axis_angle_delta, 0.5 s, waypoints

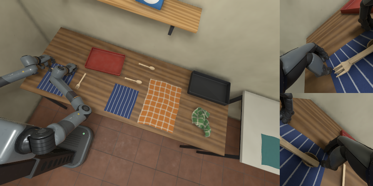R 615 -5 17, 1 0 -100, 100 -6 1, 30, tips 17 24 124, 26 70 125, 6 70 124, -13 40 67. L 627 188 18, 0 -1 -100, -100 7 0, 30, tips 17 -24 124, 26 -70 125, 6 -70 125, -13 -40 67. Base. Camera 168 -585 1146, 35 -2 -94, 24 -96 11

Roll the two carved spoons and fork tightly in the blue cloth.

right position: -0.2 0.0 -0.3; rotation: 0.86 -0.51 0.10 0.1; gripper: 2.4; thumb: 0.1 0.4 0.0; index: 0.0 -0.4 0.0; middle: 0.0 -0.3 0.0; ring: 0.0 0.0 0.0
left position: -0.1 0.0 -0.3; rotation: -0.01 -1.00 0.09 0.1; gripper: 2.3; thumb: 0.0 -0.5 0.0; index: -0.1 0.4 0.0; middle: 0.0 0.4 0.0; ring: 0.0 0.0 0.0
base: 0.0 0.0 0.0
